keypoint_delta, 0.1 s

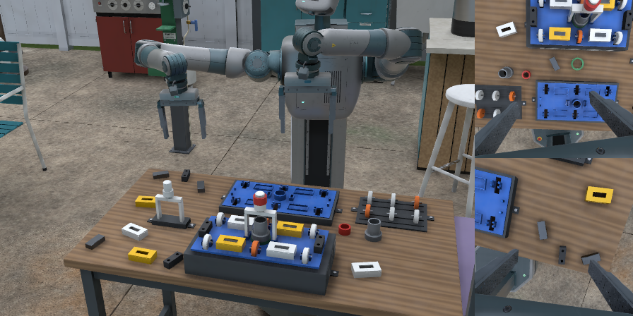R -214 793 1843, 6 100 0, -98 6 19, 128. L 181 653 1535, 0 100 0, -99 0 11, 128. Base. Camera 994, -2 44 90, 100 4 0

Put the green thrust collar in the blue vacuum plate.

R507513497502499500503502502 L500500500500500500500500500 B500500500
